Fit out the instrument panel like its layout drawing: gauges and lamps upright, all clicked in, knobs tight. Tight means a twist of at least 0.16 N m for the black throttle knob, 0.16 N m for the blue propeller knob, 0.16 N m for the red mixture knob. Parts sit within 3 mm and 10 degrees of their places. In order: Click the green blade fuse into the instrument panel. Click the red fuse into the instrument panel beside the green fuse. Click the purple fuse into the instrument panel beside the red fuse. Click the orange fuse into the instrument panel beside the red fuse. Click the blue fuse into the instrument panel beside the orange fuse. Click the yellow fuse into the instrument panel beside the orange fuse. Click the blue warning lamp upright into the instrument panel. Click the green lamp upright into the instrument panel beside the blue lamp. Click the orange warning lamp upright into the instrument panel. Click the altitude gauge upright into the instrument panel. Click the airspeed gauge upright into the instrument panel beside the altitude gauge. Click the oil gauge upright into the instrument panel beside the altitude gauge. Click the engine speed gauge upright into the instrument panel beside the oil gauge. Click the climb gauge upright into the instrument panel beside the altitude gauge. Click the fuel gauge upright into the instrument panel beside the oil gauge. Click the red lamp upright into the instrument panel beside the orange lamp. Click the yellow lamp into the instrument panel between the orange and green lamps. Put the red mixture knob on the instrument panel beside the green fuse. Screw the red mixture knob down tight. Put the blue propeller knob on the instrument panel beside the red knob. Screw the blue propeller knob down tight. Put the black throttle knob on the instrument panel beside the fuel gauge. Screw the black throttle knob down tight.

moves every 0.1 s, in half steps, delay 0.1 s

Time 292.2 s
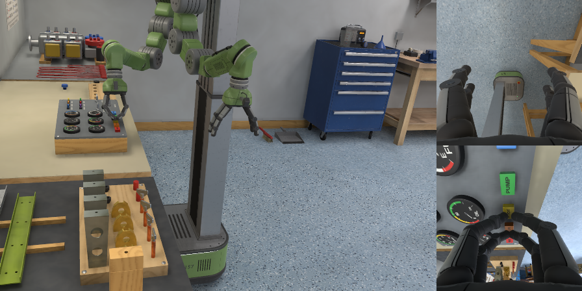C522 R414639650510594468596500529006t518490645i518512645m482508644r482492644e432597742 L525621589500600500404500474126t518574647i518426647m482426647r482574647e491579655

Rt500489502i500508502m500512503r500487503
Rt500493501m500509502
hold
R502508501i500501500
R502516501t500502500i500497500m500497500r500503500
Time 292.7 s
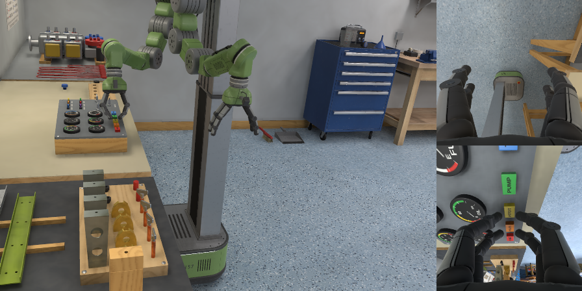C522 R413639650510594467596500529022t518481646i518519647m482519647r482481647e432596742 L525621589500600500404500474126t518574647i518426647m482426647r482574647e491579655

R500514503t500504500i500495500m500495500r500505500
R502506504t500504500i500495500m500495500r500505500
Rt500504500i500500499m500495500r500505500
R500502503t500499500i500501500m500495500r500505500
Rm500495500r500505500
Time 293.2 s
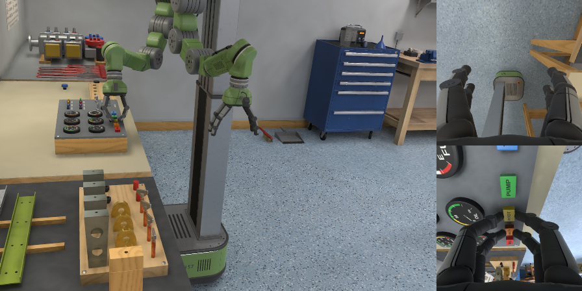C522 R413641650510594467596500529017t518484647i518517646m482512647r482488647e432597742 L525621589500600500404500474126t518574647i518426647m482426647r482574647e491579655

Rt500499500m500494500r500505500
Rm500494500r500506500
Ri500499500m500499499r500501499
Rt500515494i500478491m500480489r500520489
Rt500529484i500460476m500463472r500538472
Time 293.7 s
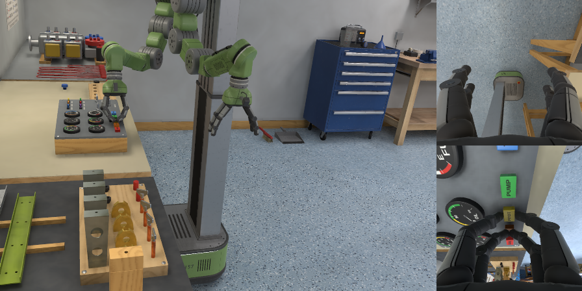C522 R414641650510594467596500529015t518485646i518515646m482506646r482494646e432597742 L525621589500600500404500474126t518574647i518426647m482426647r482574647e491579655

Rt500532480i500456469m500459466r500541466
Rt500526486i500463477m500465475r500535475
Rt500519491i500471485m500473483r500527483
Rt500516493i500476488m500477487r500522487
R500494503
R500490503
R499490502t500519491i500473486m500474484r500525485
R499490502t500523488i500468482m500470479r500530480
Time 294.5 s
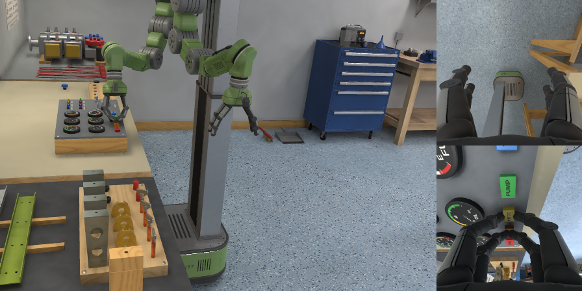C522 R414641650510594468596500529013t518485646i518514646m482505645r482495645e433597742 L525621589500600500404500474126t518574647i518426647m482426647r482574647e491579655

Rt500526485i500463477m500465474r500534475
Rt500529482i500459472m500462469r500538470
Rt500524487i500465479m500468477r500532478
R500494503t500508497i500487495m500488494r500512494
R500498503t500499500i500501500m500501500r500499500
Rt500498500i500501500m500501500r500499500
Rt500498500i500501500m500501500r500499500
Rt500497500i500501499m500502499r500498499
